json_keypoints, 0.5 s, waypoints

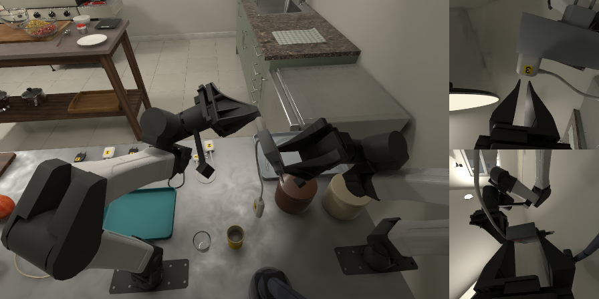R 192 -24 285, -18 93 32, -97 -10 -23, 43. L 240 28 373, 2 -91 41, 29 -39 -87, 15. Camera -93 99 640, 67 -3 -74, -7 -100 -3
{"right": {"points": [213.0, -135.8, 246.1, 222.5, -21.0, 292.2, 161.1, -27.6, 277.6]}, "left": {"points": [238.1, 137.3, 324.1, 245.3, 21.1, 358.2, 235.2, 34.8, 388.8]}}

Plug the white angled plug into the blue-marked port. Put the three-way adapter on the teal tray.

{"right": {"points": [213.7, -136.3, 246.3, 218.4, -22.1, 291.7, 166.7, -27.6, 279.2]}, "left": {"points": [227.4, 133.6, 321.6, 234.3, 18.1, 357.9, 223.6, 32.3, 388.1]}}
